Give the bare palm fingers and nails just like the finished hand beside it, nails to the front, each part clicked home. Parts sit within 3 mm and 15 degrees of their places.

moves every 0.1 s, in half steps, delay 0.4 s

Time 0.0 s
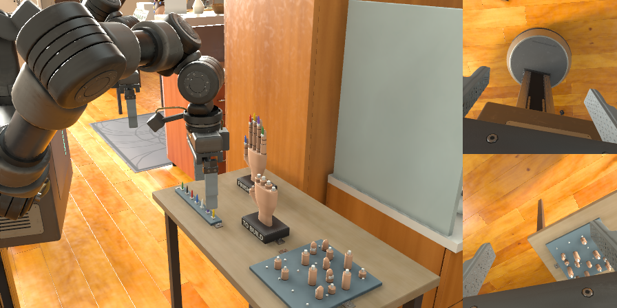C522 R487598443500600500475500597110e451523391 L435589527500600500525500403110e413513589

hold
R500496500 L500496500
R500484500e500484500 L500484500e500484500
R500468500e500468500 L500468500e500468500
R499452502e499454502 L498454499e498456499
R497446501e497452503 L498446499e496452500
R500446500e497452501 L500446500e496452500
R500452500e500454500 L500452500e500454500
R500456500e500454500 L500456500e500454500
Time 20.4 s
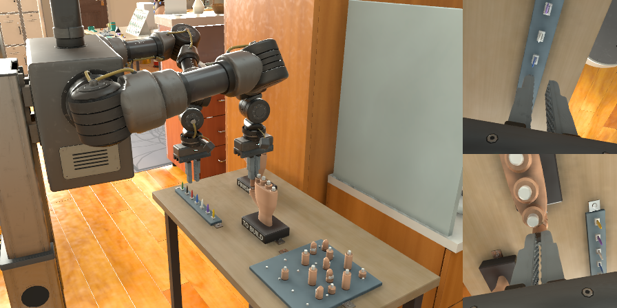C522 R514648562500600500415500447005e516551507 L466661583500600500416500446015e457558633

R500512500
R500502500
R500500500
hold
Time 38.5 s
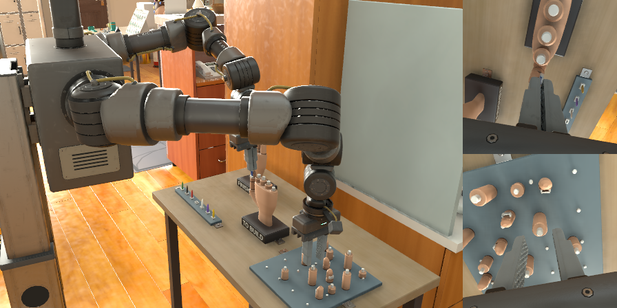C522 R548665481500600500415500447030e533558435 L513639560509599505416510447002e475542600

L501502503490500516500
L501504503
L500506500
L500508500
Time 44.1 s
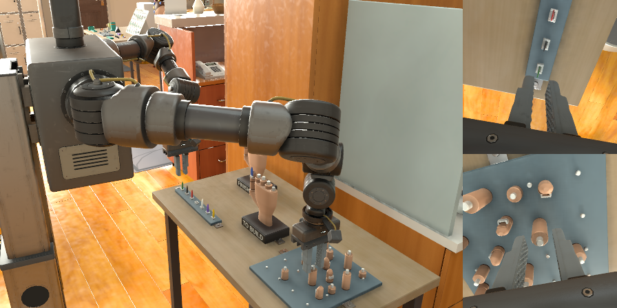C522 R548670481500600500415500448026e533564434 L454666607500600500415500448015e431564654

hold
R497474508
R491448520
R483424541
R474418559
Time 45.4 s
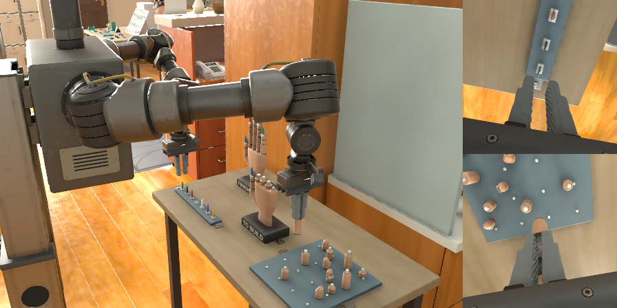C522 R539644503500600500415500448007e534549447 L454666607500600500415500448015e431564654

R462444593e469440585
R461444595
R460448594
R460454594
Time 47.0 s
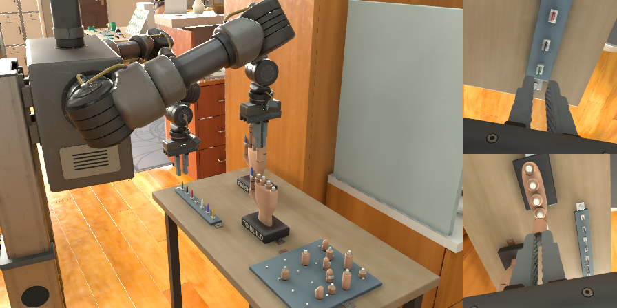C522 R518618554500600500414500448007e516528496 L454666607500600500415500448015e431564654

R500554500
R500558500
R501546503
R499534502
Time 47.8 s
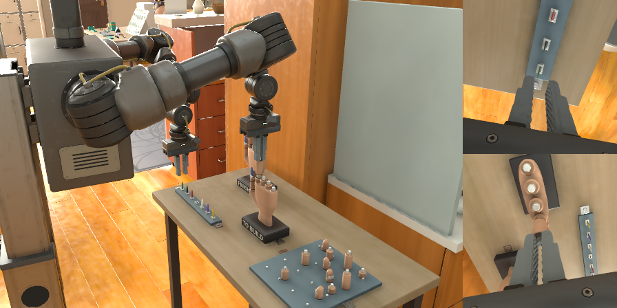C522 R518630555500600500415500448007e518536498 L454666607500600500415500448015e431564654

R501522498
R501512498
R501502498
R501500498
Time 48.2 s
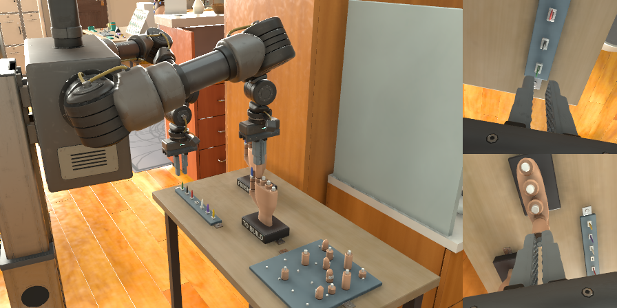C522 R518632555500600500414501448007e518538498 L453665607500600500415500448015e431564654

hold
hold
R501498498500500500517
hold
hold
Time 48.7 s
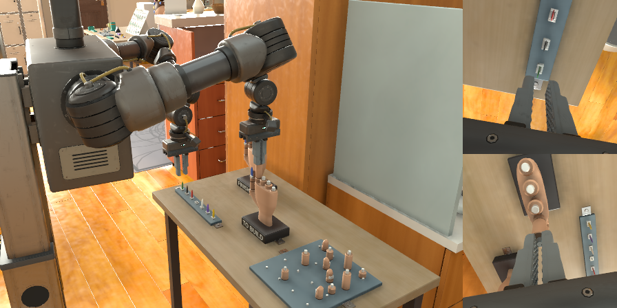C522 R518632555500600500414500448007e519538498 L454666607500600500415500448015e431564654

hold
hold
hold
R500496500
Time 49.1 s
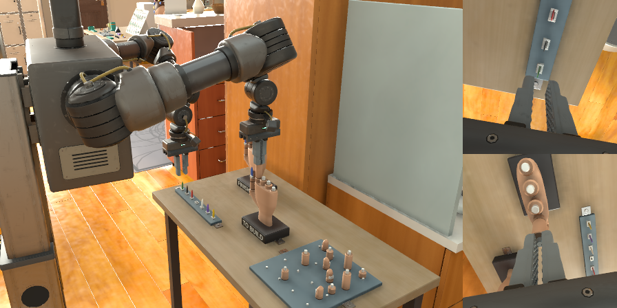C522 R518632555500600500415500448011e519538498 L454666607500600500415500448015e431564654

R500474500
R505454493e493460491
R529462468e508466467
R556488439500500500503
R575516423500500500500
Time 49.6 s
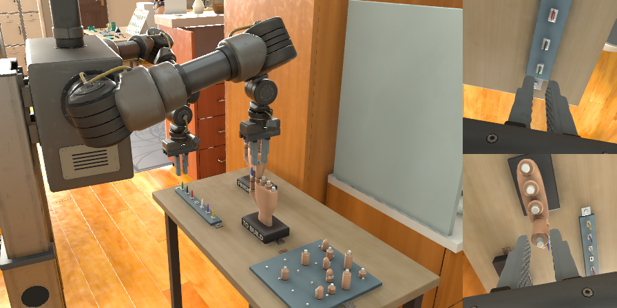C522 R518632555500600500414500448024e519538498 L454666607500600500415500448015e431564654

R578532420
R577540422
R572542426
R571546428e524526447
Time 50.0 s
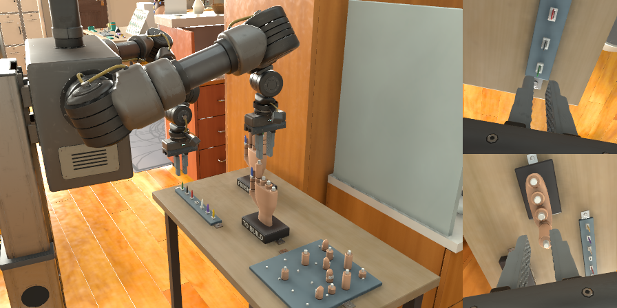C522 R523625549500600500415500448024e520533491 L453666608500600500415500448015e431564654

R570548425500500500503e520524450
R572550424
R572550426e519542447
R568552429e518552451
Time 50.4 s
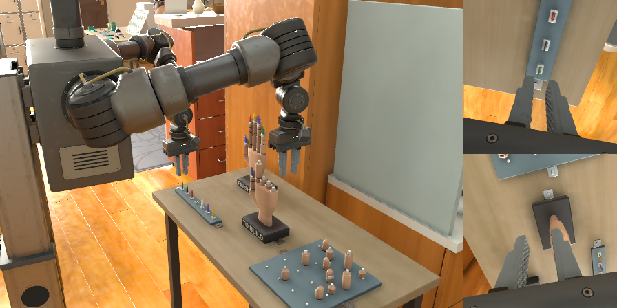C522 R539633533500600500415500448027e527537478 L454666607500600500415500448015e431564654

R568556429
R568558429e512554462
R565558432e508558473
R558558440e507556481
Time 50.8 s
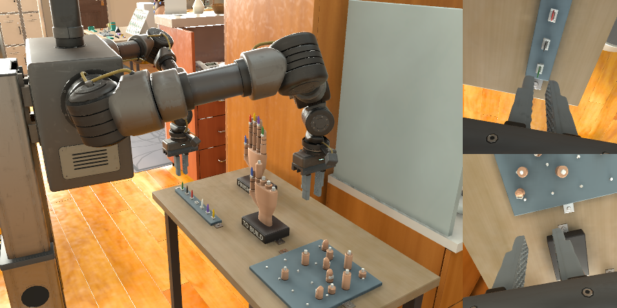C522 R553643518499600500415499448030e531544468 L454666607500600500415500448015e431564654

R547554451e503554491
R528546470e498546495
R514534486
R504520495
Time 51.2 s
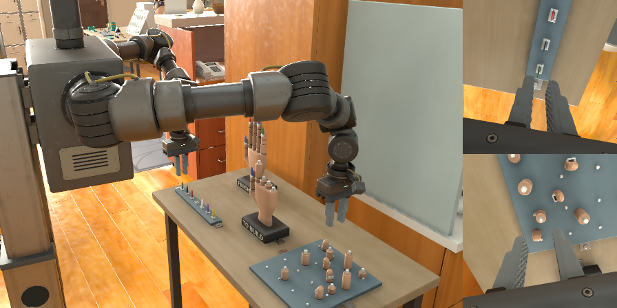C522 R567654504499600500415499448030e534555461 L454666607500600500415500448015e431564654

hold
hold
hold
R500514500
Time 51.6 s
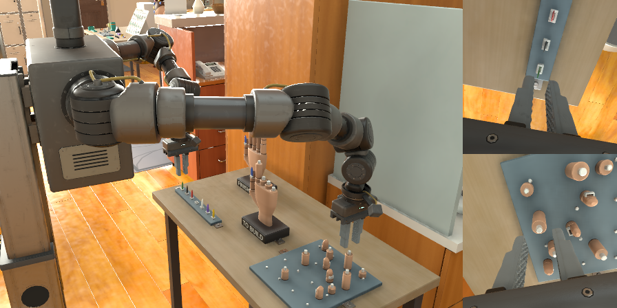C522 R574664497499600500415499448030e534564460 L454666607500600500415500448015e431563654

R500528500
R500530500
R500518500
R500510500
R500504500501500498500
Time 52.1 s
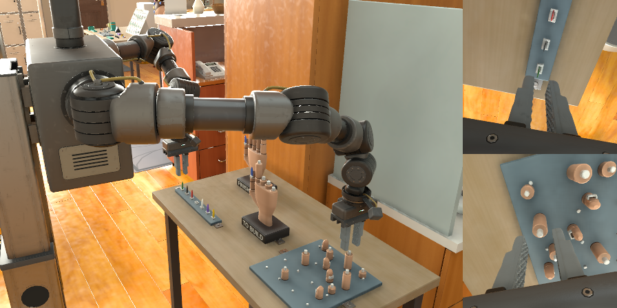C522 R574665497500600500415500448030e534565460 L454666607500600500415500448015e431564654

hold
R500498500500500500470
R500498500
hold
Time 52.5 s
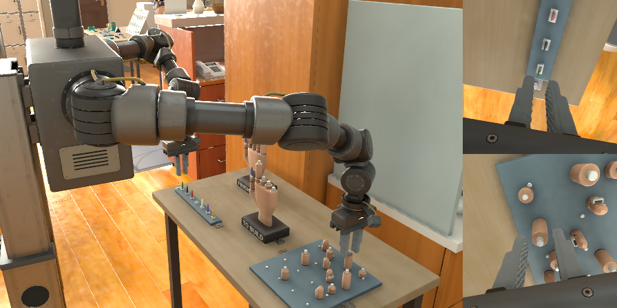C522 R574670497499600500415500448030e533569462 L454666607500600500415500448015e431564654

hold
hold
hold
hold
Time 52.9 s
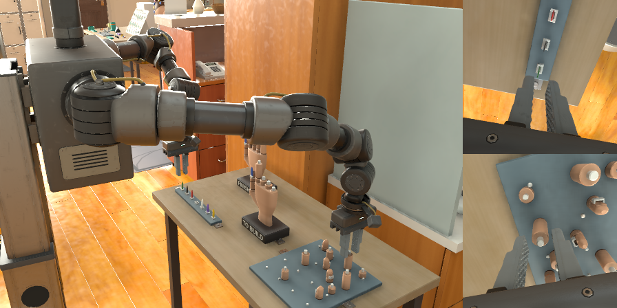C522 R574670497500600500415500448021e533569462 L454666607500600500415500448015e431564654

hold
R494474506
R486448514
R472426530
R455418541
R447416551
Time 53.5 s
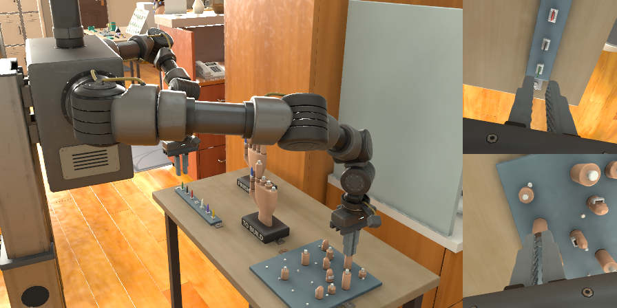C522 R574670497500600500415500448006e533569462 L454666607500600500415500448015e431564654

R443420556
R440426559e494448523
R438430560e492450529
R435432562e490452535
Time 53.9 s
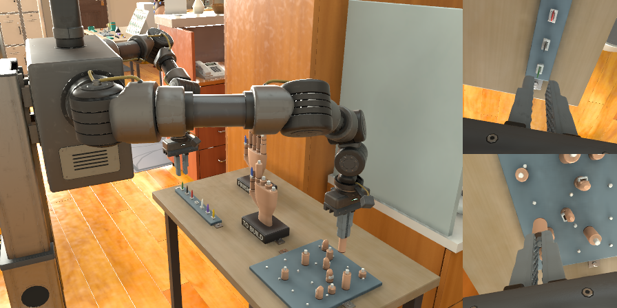C522 R569657502500600500415500448007e534560459 L454666607500600500415500448015e431564654

R434434565e487454536
R436436566e482444544
R434438565e478444549
R434440565e475448551
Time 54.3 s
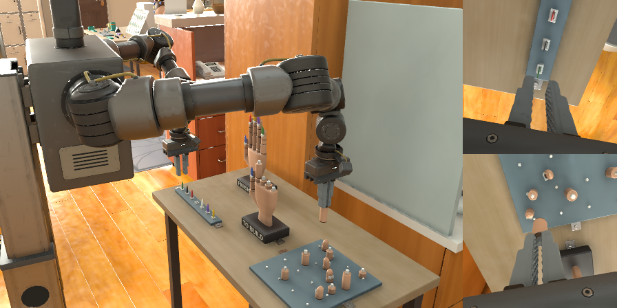C522 R557642514500600500415500448007e533549462 L454666607500600500415500448015e431564654

R433442567e469448555
R430444570e466450560
R430450570e466460560
R434460565
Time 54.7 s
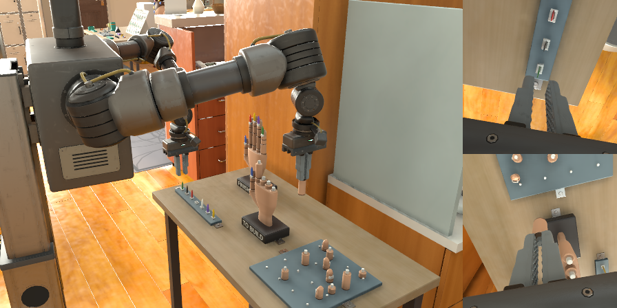C522 R544629527500600500415500448007e529538471 L454666607500600500415500448015e431563654

R443472556
R463494538
R480512520
R494514506
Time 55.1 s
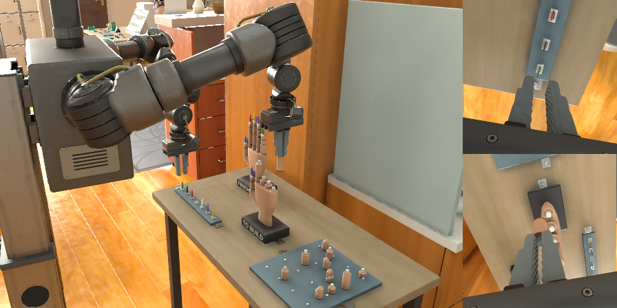C522 R530618541500600500415500448007e523529483 L454666607500600500415500448015e431564654

hold
R500500500
hold
hold
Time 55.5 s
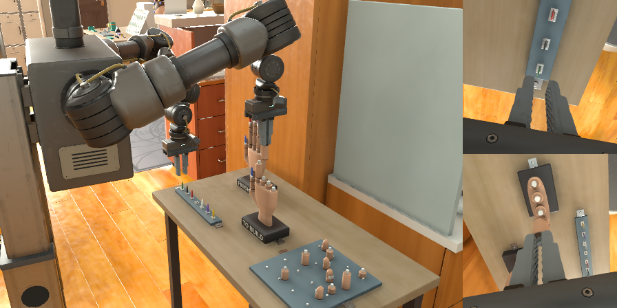C522 R521615549500600500415500448007e519528490 L454666608500600500415500448015e431564654

R501536498
R503568497
R501570496
R502548501
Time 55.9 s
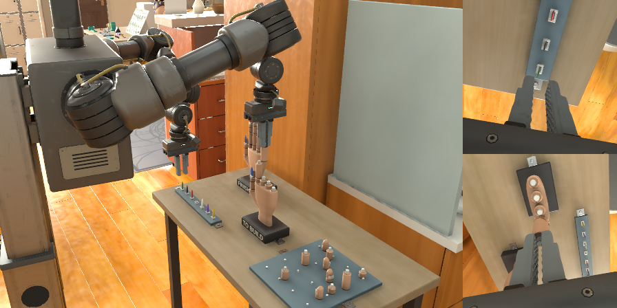C522 R521616550500600500415500448007e519528491 L454666607500600500415500448015e431564654

R500534500
R498532499
R498530499
R500530500
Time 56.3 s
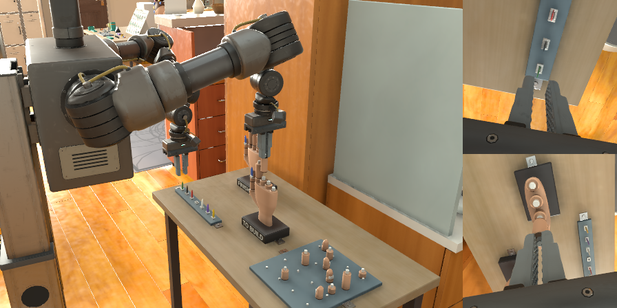C522 R521626549500600500415500448007e521535492 L454666607500600500415500448015e431564654

R500530500
hold
R501510498
R501500498e498492499
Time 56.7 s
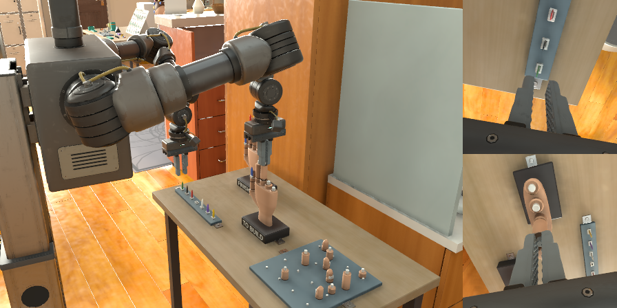C522 R521630549501600500415501448007e522539492 L453665607500600500415500448015e431563654

R501498498
hold
hold
R500498500500500500517
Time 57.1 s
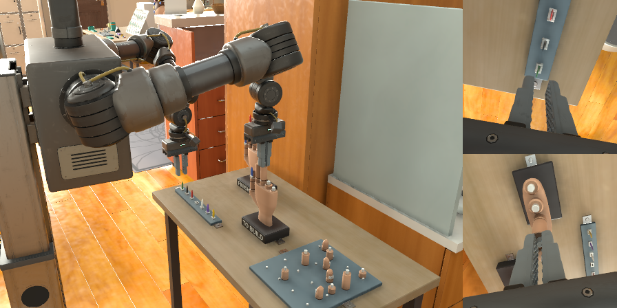C522 R521631549500600500415500448007e522539492 L453666607500600500415500448015e431564654

hold
hold
R501498498
R501494498
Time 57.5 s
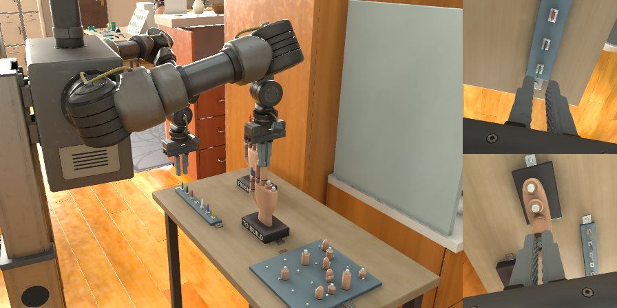C522 R521631549500600500415500448007e522539492 L454666607500600500415500448015e431564654

R505474493
R511456483
R530462451
R550486420500500500503
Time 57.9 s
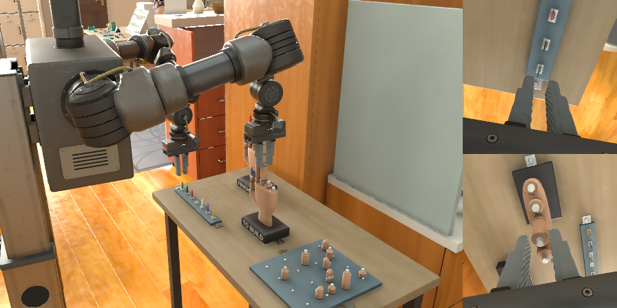C522 R521631549500600500415500448024e522538492 L454666607500600500415500448015e431563654

R563512402
R565528402500500500504e529508415
R563538404e525516420
R558540410e521520425
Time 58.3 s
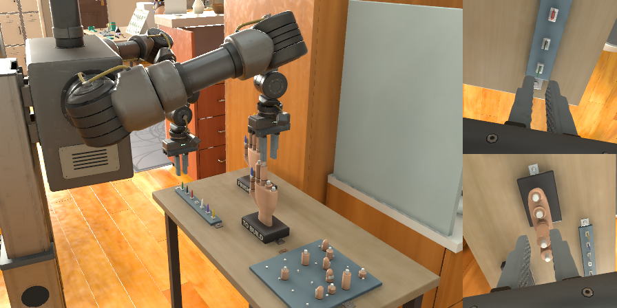C522 R525625543500600500415500448024e523534487 L454666608500600500415500448015e431563654

R557546408e518526426
R560548411
R558552410
R558552410500500500503
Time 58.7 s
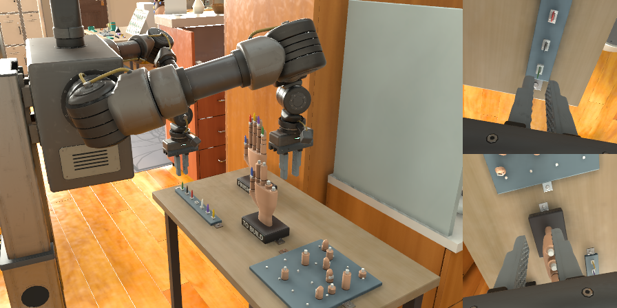C522 R538630524500600500415500448028e529535470 L454666607500600500415500448015e431563654

R557554412
R557558414
R556560416e504550448
R553562417
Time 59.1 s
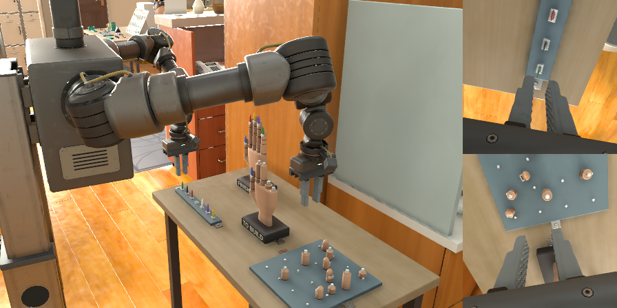C522 R550640505500600500415500448028e532541455 L454666607500600500415500448015e431564654

R546562425
R538558442
R524548464
R512536483e502536494
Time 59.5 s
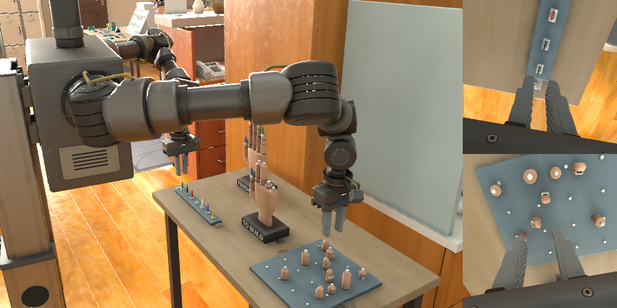C522 R561652488500600500415500448031e534550444 L454666607500600500415500448015e431564654

R503518497e502528494
hold
R500500500
hold
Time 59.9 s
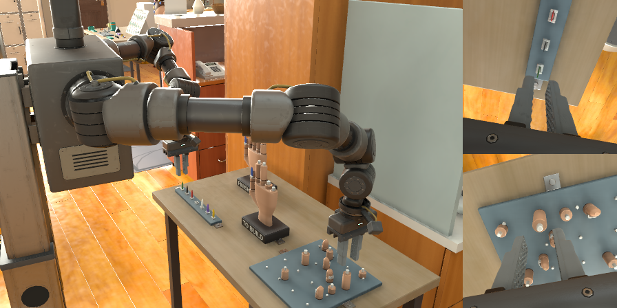C522 R568663478500600500415500448031e534559439 L454666607500600500415500448015e431564654

hold
R498514499
R496528499
R496530499
R500520500
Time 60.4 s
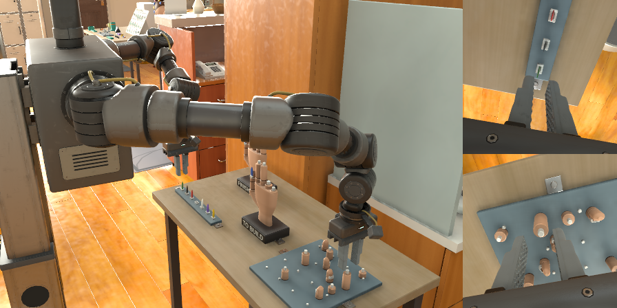C522 R569665477500600500415500448031e534562439 L454666607500600500415500448015e431564654

hold
hold
hold
R500500500500500500469
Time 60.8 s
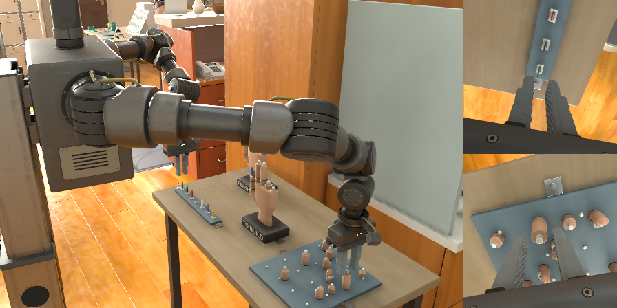C522 R568669477500600500415500448031e534565439 L454666607500600500415500448015e431564654

hold
hold
hold
hold
hold
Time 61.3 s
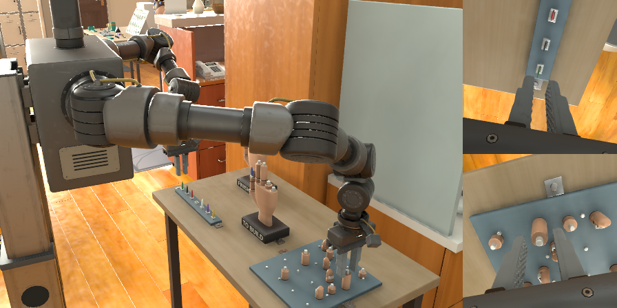C522 R568670477500600500415500448030e534566439 L454666607500600500415500448015e431564654

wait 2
R499472504
R494442511
R481416529
R466412547
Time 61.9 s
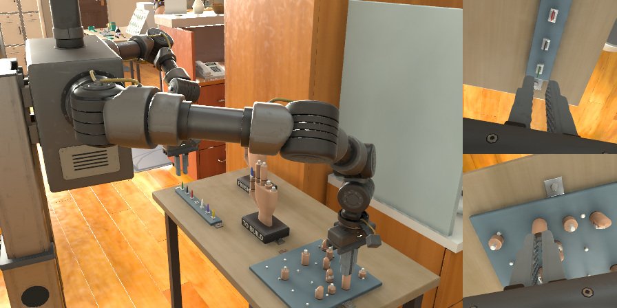C522 R568670477500600500415500448007e534566440 L454666607500600500415500448015e431564654

R457410565e500440523
R452416574
R449422577
R448430579
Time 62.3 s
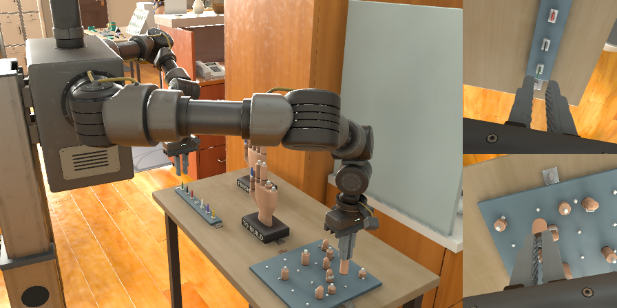C522 R566658481500600500415500448007e534560438 L454666607500600500415500448015e431564654

R447432581
R445434582e493454561
R443434586e486438569
R443438588e482440574
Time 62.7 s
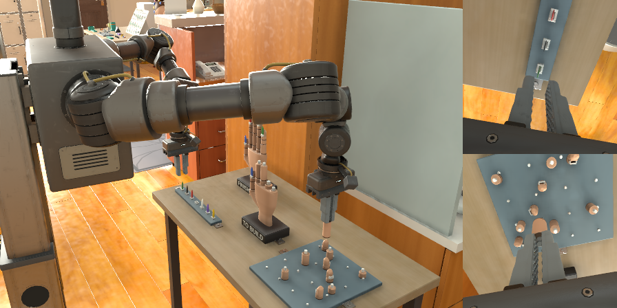C522 R556642496500600500415500448007e533549443 L454666607500600500415500448015e431564654

R443442588e479450575
R442444590e473450580
R442448590e468452582
R443452588e467462579
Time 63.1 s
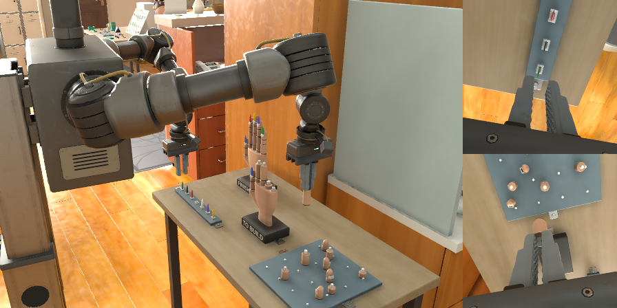C522 R545628513500600500415500448007e532539455 L454666607500600500415500448015e431564654

R445464582e469476574
R450476573
R467498550
R482514525
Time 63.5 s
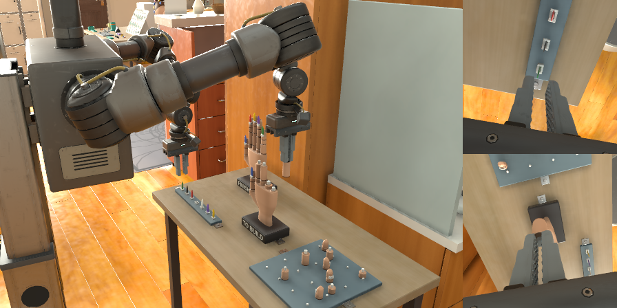C522 R533617531500600500415500448007e526529471 L454666607500600500415500448015e431564654

R495516507
hold
hold
hold
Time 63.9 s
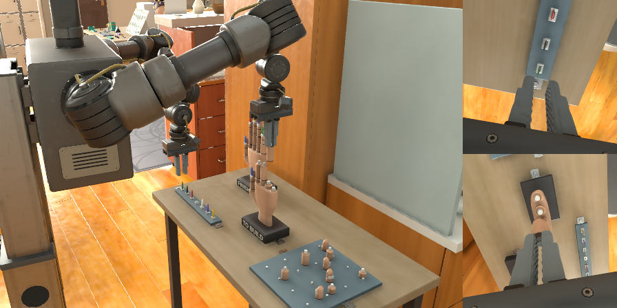C522 R524614544500600500415500448007e521525484 L454666608500600500415500448015e431564654

hold
R501542498
R503580499
R501584498
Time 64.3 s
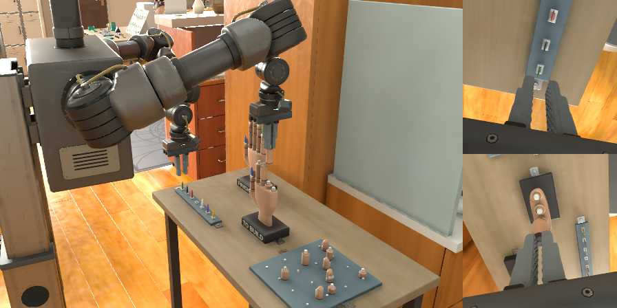C522 R524615544500600500415500448007e521527485 L454666607500600500415500448015e431564654

R502552501
R498534499
R498530499
R499532497
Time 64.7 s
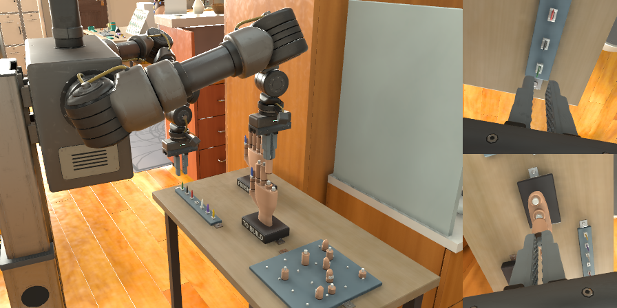C522 R524626544500600500415500448007e523532486 L454666607500600500415500448015e431564654

R501532498
hold
R501522498
R501512498
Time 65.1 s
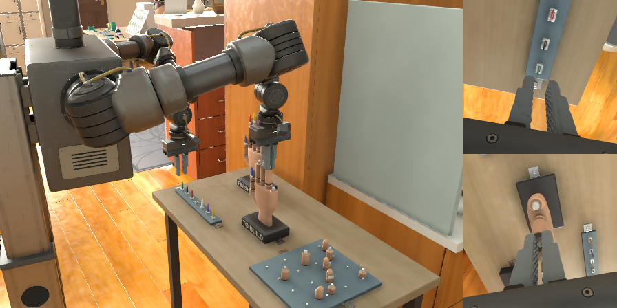C522 R524631544501600500415501448007e524538487 L453665607500600500415500448015e431564654

R501502498
R501500498
R501498498
hold
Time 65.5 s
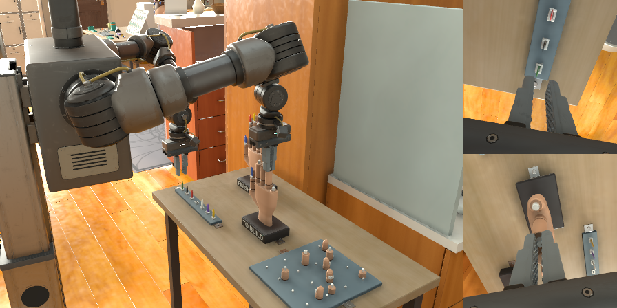C522 R524632544500600500415501448007e524539487 L453666607500600500415500448015e431564654

hold
R501498498500500500517
hold
hold
hold
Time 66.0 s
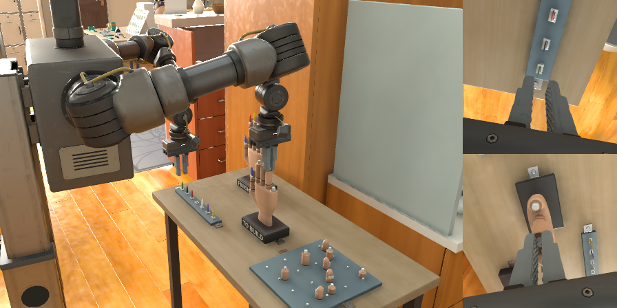C522 R524632544500600500415500448007e524539487 L454666607500600500415500448015e431564654

R500496500
R501476498e494476498
R504460489
R519472460
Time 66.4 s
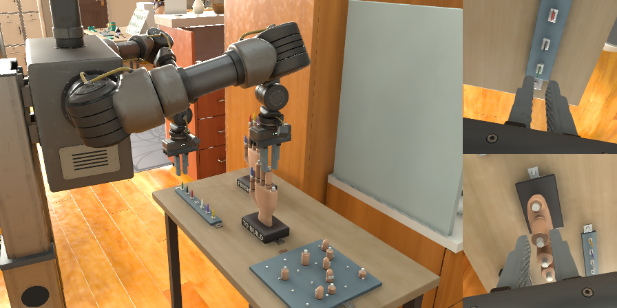C522 R525632544500600500415500448024e524539487 L454666607500600500415500448015e431564654

R533506431500500500504
R545538418
R544556420500500500505
R540566425
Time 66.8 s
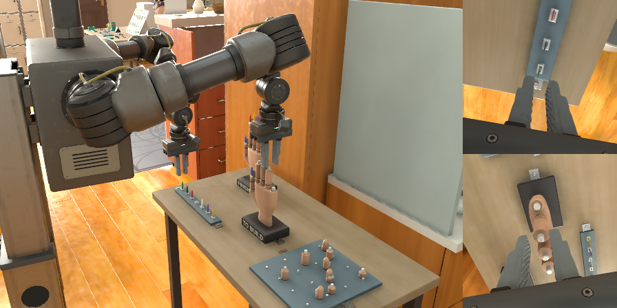C522 R525627543500600500415500448024e524535486 L454666608500600500415500448015e431564654

R537570428
R533572431e517538449
R535574432
R535576434
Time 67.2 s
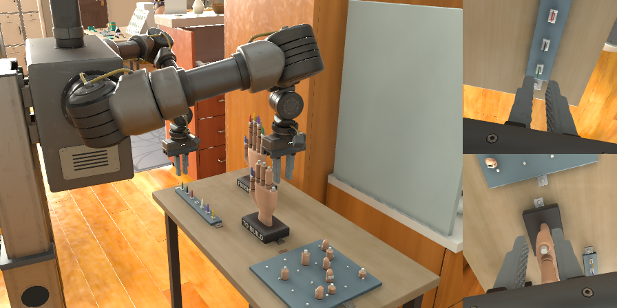C522 R534635527500600500415500448029e529538473 L454666607500600500415500448015e431564654

R533578438
R529572444
R523564455
R515550471
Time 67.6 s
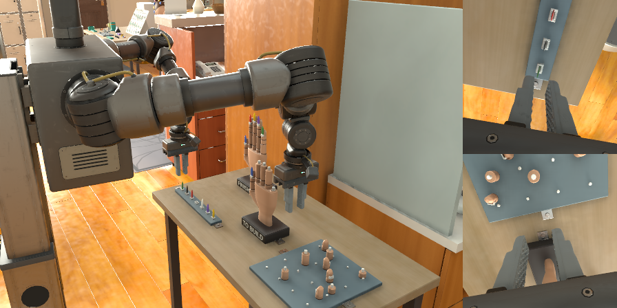C522 R541650513500600500415500448029e533547462 L454666607500600500415500448015e431563654

R507538486
R503520497
hold
hold
